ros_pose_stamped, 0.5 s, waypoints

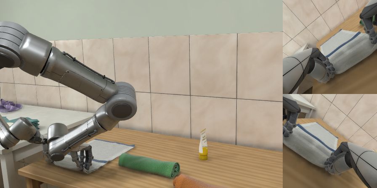R 475 -106 30, 13 0 -99, 99 -2 13, 0, tips 17 41 135, 26 55 136, 9 56 136, -11 52 131. L 481 83 29, 14 0 -99, -99 2 -14, 0, tips 17 -40 134, 25 -56 136, 7 -57 137, -11 -51 132. Base. Camera -472 -1025 592, 83 52 -19, 53 -85 -5
right_pose: {position: {x: 0.4754, y: -0.1058, z: 0.0296}, orientation: {x: 0.714, y: 0.697, z: 0.047, w: 0.048}}
right_gripper: {position: 0.0000}
right_thumb: {thumb_x: 0.0170, thumb_y: 0.0415, thumb_z: 0.1351}
right_index: {index_x: 0.0261, index_y: 0.0545, index_z: 0.1359}
right_middle: {middle_x: 0.0094, middle_y: 0.0564, middle_z: 0.1358}
right_ring: {ring_x: -0.0113, ring_y: 0.0516, ring_z: 0.1314}
left_pose: {position: {x: 0.4807, y: 0.0826, z: 0.0295}, orientation: {x: -0.698, y: 0.712, z: -0.050, w: 0.047}}
left_gripper: {position: 0.0005}
left_thumb: {thumb_x: 0.0168, thumb_y: -0.0398, thumb_z: 0.1343}
left_index: {index_x: 0.0247, index_y: -0.0563, index_z: 0.1358}
left_middle: {middle_x: 0.0068, middle_y: -0.0567, middle_z: 0.1375}
left_ring: {ring_x: -0.0115, ring_y: -0.0514, ring_z: 0.1317}
base: {forward: 0.0000, left: 0.0000, turn_left: 0.000}

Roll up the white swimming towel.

right_pose: {position: {x: 0.4941, y: -0.1059, z: 0.0450}, orientation: {x: 0.709, y: 0.697, z: -0.077, w: -0.079}}
right_thumb: {thumb_x: 0.0239, thumb_y: 0.0874, thumb_z: 0.1091}
right_index: {index_x: 0.0179, index_y: 0.0290, index_z: 0.1230}
right_middle: {middle_x: 0.0058, middle_y: 0.0422, middle_z: 0.1280}
right_ring: {ring_x: -0.0113, ring_y: 0.0517, ring_z: 0.1317}
left_pose: {position: {x: 0.4992, y: 0.0840, z: 0.0451}, orientation: {x: -0.696, y: 0.710, z: 0.077, w: -0.075}}
left_gripper: {position: 0.0000}
left_thumb: {thumb_x: 0.0227, thumb_y: -0.0838, thumb_z: 0.1103}
left_index: {index_x: 0.0194, index_y: -0.0311, index_z: 0.1226}
left_middle: {middle_x: 0.0052, middle_y: -0.0390, middle_z: 0.1279}
left_ring: {ring_x: -0.0115, ring_y: -0.0518, ring_z: 0.1313}
base: {forward: -0.0001, left: -0.0001, turn_left: 0.000}
